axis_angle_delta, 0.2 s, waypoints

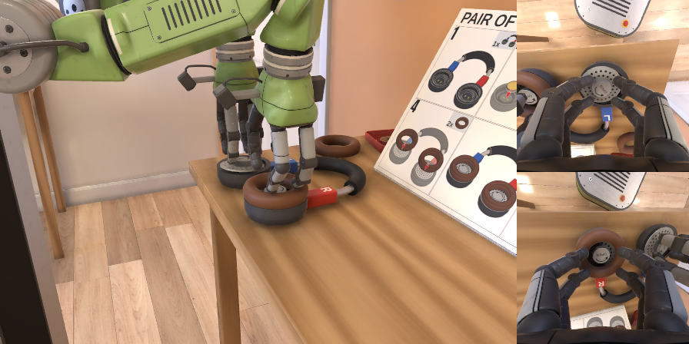R 421 -93 71, -9 22 -97, -38 89 24, 40, tips 18 -27 147, 18 28 147, -18 28 147, -18 -28 147. L 359 33 57, 0 1 -100, -28 96 0, 26, tips 18 22 146, 18 -21 147, -18 -21 146, -18 21 146. Base. Camera 426 -704 317, -5 93 -38, 100 4 -3

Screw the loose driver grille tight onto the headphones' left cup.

right position: -0.1 0.0 -0.7; rotation: 0.79 0.60 0.08 0.8; gripper: 4.7; thumb: 0.0 -0.7 0.2; index: 0.0 0.1 0.0; middle: 0.0 0.1 0.0; ring: 0.0 -0.3 0.0
left position: 0.0 0.0 0.0; rotation: 0.00 0.00 1.00 27.5; gripper: 2.6; thumb: 0.0 0.0 0.0; index: 0.0 0.0 0.0; middle: 0.0 0.0 0.0; ring: 0.0 0.0 0.0
base: 0.0 0.0 0.0
